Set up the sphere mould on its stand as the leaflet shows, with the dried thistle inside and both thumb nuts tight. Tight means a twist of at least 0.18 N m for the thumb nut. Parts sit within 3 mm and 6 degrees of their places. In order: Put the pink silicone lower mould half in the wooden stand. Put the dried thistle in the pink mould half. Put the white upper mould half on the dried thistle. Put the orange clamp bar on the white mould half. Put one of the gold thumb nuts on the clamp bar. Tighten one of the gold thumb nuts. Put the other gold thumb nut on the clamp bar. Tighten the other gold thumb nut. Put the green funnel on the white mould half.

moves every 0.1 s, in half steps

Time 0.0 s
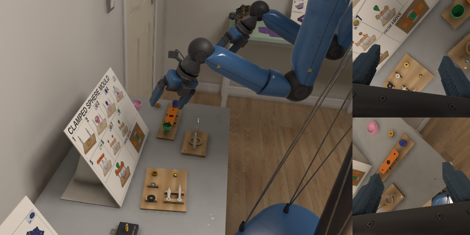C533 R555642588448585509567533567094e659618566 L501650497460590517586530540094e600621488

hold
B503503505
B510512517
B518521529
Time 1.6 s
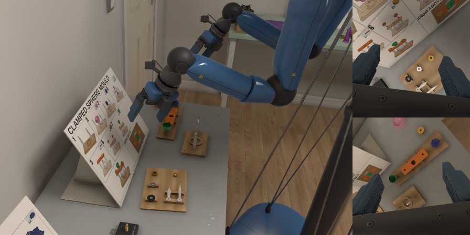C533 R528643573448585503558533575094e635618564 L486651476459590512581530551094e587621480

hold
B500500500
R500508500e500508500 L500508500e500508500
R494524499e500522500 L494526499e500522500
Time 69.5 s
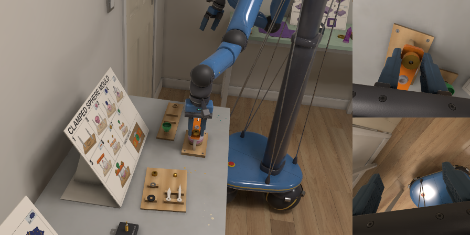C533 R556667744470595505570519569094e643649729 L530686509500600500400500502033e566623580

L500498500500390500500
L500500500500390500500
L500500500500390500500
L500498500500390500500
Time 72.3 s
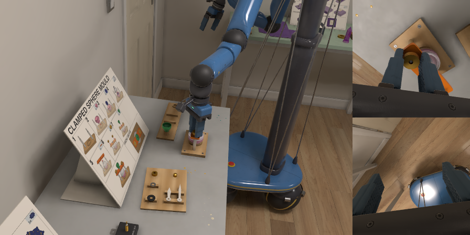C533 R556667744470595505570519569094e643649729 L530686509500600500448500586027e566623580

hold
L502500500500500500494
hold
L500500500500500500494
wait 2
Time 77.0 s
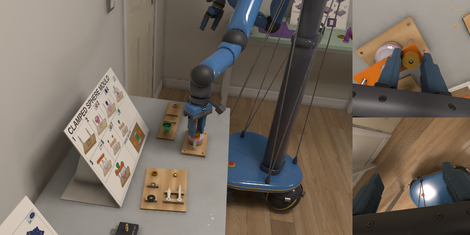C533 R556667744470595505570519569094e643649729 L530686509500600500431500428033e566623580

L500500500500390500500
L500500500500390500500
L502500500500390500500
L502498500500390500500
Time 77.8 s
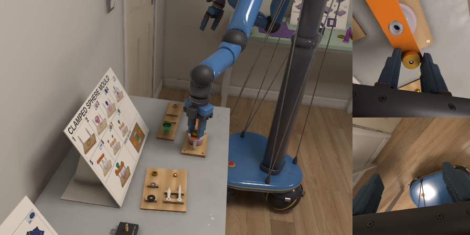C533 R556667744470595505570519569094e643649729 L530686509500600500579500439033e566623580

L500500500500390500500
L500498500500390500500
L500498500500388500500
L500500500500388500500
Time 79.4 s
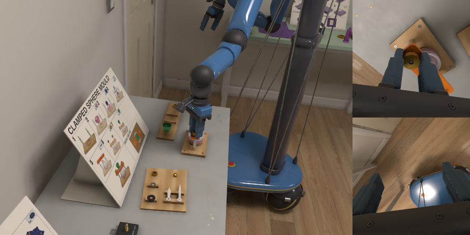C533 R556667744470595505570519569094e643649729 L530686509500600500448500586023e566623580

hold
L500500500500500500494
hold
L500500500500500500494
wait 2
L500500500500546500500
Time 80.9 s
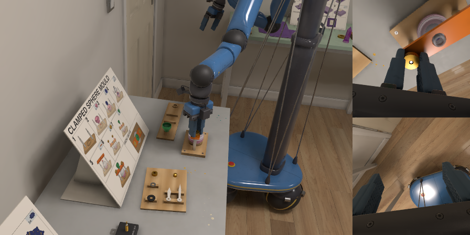C533 R556667744470595505570519569094e643649729 L530686509500600500581500558023e566623580

L500500498502610500500
L500500498500610500500
L500500498500610500500
L500500500500610500500
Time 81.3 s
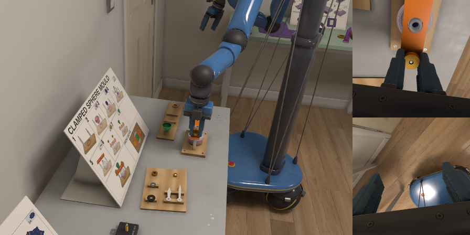C533 R556667744470595505570519569094e643649729 L530686509500600500595500469023e566623580

L498500500500610500500
L498500500500610500500
L498500498500610500500
L500500498500612500500
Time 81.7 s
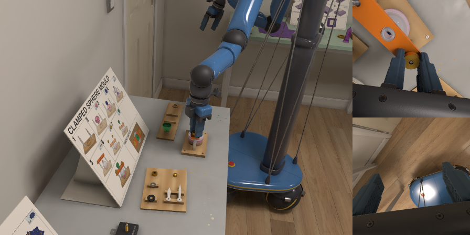C533 R556667744470595505570519569094e643649729 L530687509500600500541500409023e566623580

L498500500500612500500
L498500500500610500500
L498500500502610500500
L500500500502610500500
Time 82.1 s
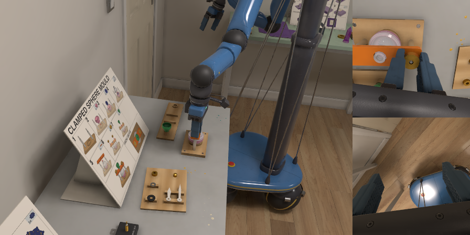C533 R556667744470595505570519569094e643649729 L530687509500600500459500409023e566623580

L500500500500610500500
L500500500500610500500
L500500500500610500500
L500500500500610500500
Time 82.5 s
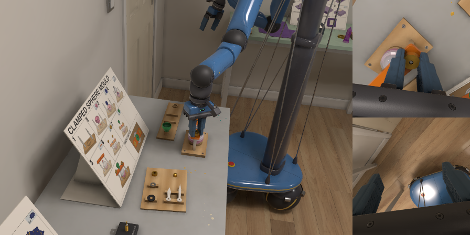C533 R556667744470595505570519569094e643649729 L530687509500600500405500469023e566623580

L500500500500604500510
L500500500500574500506
L500500500500538500510
L500500500500514500500
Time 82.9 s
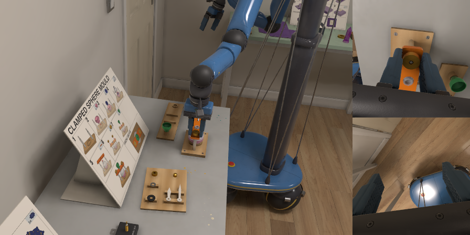C533 R556667744470595505570519569094e643649729 L530687509500600500403500524033e566623580

hold
hold
hold
hold
L500500500500454500500
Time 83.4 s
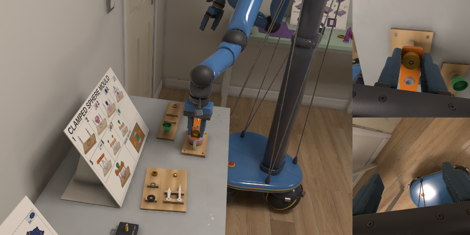C533 R556667744470595505570519569094e643649729 L530687509500600500402500521033e566623580

L500500500500408500500
L500500500500392500500
L500500500500390500500
L500498500500390500500
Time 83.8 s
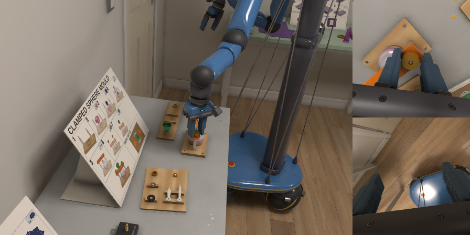C533 R556667744470595505570519569094e643649729 L530687509500600500418500443033e566623580

L500498502500390500500
L500500502500390500500
L502500500500390500500
L500500500500390500500
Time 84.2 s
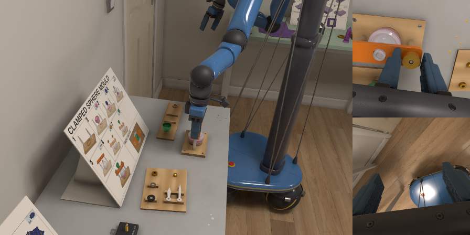C533 R556667744470595505570519569094e643649729 L530687509500600500487500401033e566623580

L500500500500390500500
L500498500500390500500
L500498500500388500500
L500500500500390500500
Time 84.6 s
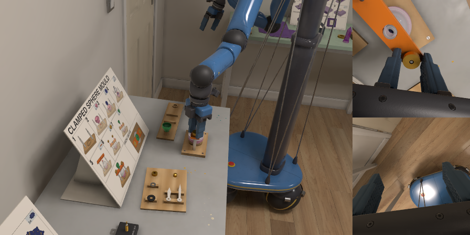C533 R556667744470595505570519569094e643649729 L530687509500600500565500424033e566623580

L500500500500390500500
L502498500500390500500
L502498500500390500500
L500500500500390500500
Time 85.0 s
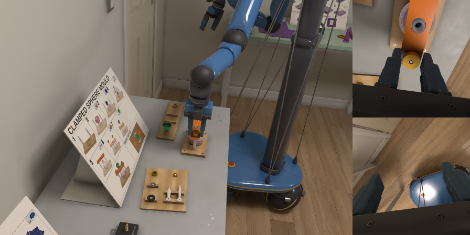C533 R556667744470595505570519569094e643649729 L530687509500600500600500497033e566623580

L500500500500390500500
L500500500500390500500
L500500500500390500500
L500500500500390500500
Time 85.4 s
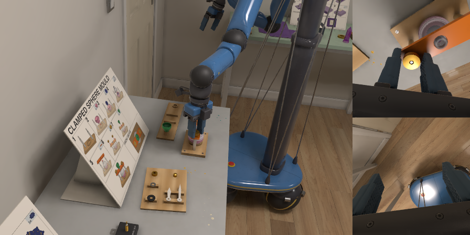C533 R556667744470595505570519569094e643649729 L530687509500600500569500572033e566623580

L500498500500396500494
L500498500500422500500
L500500500500452500494
L500500500500478500500
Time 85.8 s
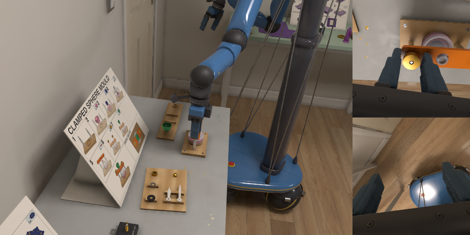C533 R556667744470595505570519569094e643649729 L530687509500600501525499597027e566623580

hold
L502500500500500500494
hold
L500500500498500500494
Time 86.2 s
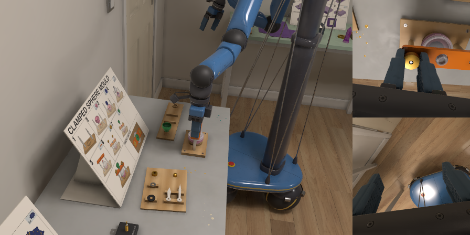C533 R556667744470595505570519569094e643649729 L530687509500600500524500597023e566623580

hold
L500500500500500500494
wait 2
L500500500500546502500
L500500500500592502500
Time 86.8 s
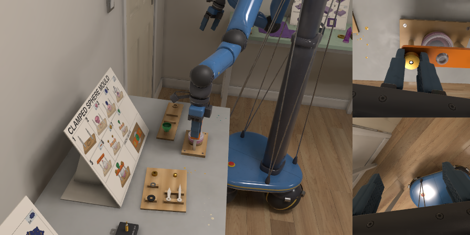C533 R556667744470595505570519569094e643649729 L530687509500600500537500593023e566623580

L500500500500608500500
L500500500500610500500
L500500498500610500500
L500500498500610500500
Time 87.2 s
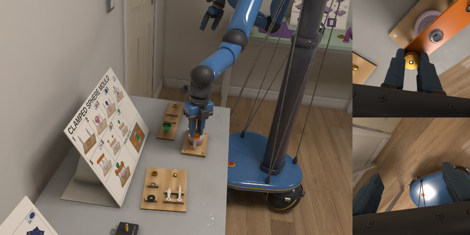C533 R556667744470595505570519569094e643649729 L530687509500600500589500545023e566623580

L500500498500610500500
L500500500500610500500
L500500500500612500500
L500500500500612500500
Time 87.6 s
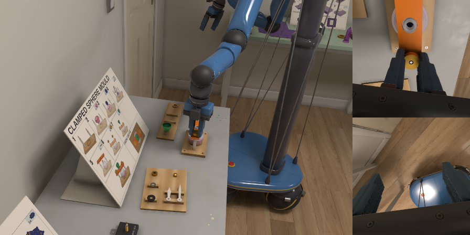C533 R556667744470595505570519569094e643649729 L530687509500600500589500454023e566623580

L500500500500610500500
L500500500500610500500
L500500500500610500500
L498500500500610500500
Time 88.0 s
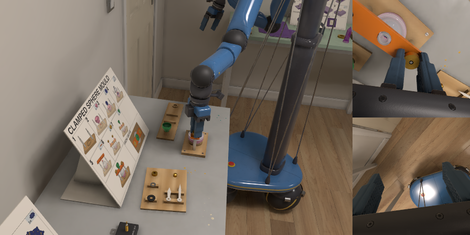C533 R556667744470595505570519569094e643649729 L530687509500600500525500403023e566623580

L498500500500610500500
L500500500500604500500
L500500500500570500500
L500500500500532500500
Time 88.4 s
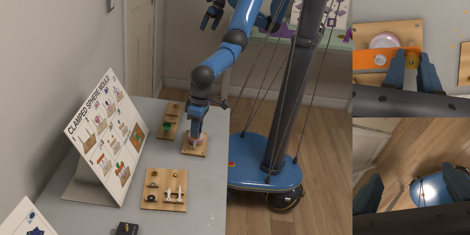C533 R556667744470595505570519569094e643649729 L530687509500600500458500409023e566623580

L500500500500512500500
hold
hold
L500500500500502500510
hold
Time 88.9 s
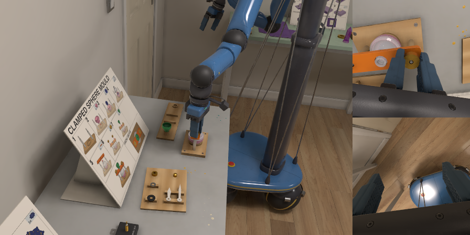C533 R556667744470595505570519569094e643649729 L530687509500600500454500411023e566623580

hold
hold
hold
hold
L500476500
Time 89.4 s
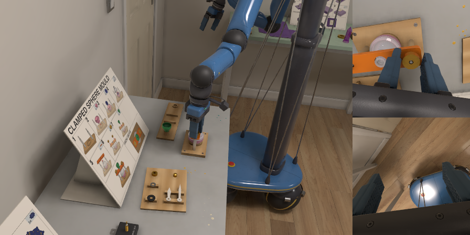C533 R556667744470595505570519569094e643649729 L530687509500600500453500412033e566623580

L495456505500500500509
L473458531499494504500
L446472558498486508500
L430488575500482510500
